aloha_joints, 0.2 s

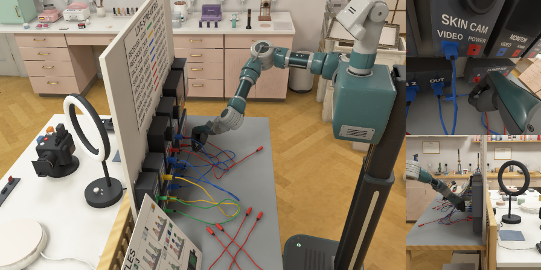R joints 93 12 -117 94 -140 71 -44, 611 72 74, 25 25 -93, 87 -48 10, 0, tips 15 43 124, 16 53 125, 7 44 71, -10 40 64, -21 40 58. Torso joints 738. Base. Camera 226 1166 972, 25 -77 -58, -96 -28 -3
[1.616, 0.210, -2.041, 1.634, -2.437, 1.233, -0.761, 0.00, 0.015, 0.043, 0.124, 0.016, 0.053, 0.125, 0.007, 0.044, 0.071, -0.010, 0.040, 0.064, -0.021, 0.040, 0.058, 0.738, 0.000, 0.000, 0.000]

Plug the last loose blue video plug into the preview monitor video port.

[1.590, 0.214, -2.032, 1.564, -2.435, 1.082, -0.845, 0.10, 0.015, 0.027, 0.124, 0.015, 0.067, 0.125, 0.007, 0.044, 0.074, -0.010, 0.040, 0.066, -0.021, 0.040, 0.060, 0.738, 0.000, 0.000, 0.000]
